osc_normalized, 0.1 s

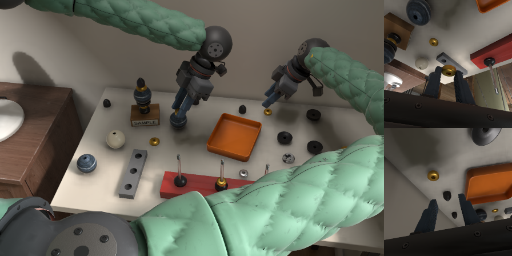R 878 -374 84, 0 50 -87, -100 1 1, 40. L 687 -153 159, -32 38 -87, -76 -65 -1, 25. Base. Camera -78 -430 913, 67 21 -71, 28 -96 -2

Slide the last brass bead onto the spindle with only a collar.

[0.034, -0.002, -0.053, 0.011, -0.002, -0.059, 0.27, -0.091, -0.034, 0.019, 0.005, 0.000, 0.112, 0.73, 0.000, 0.000, 0.000]
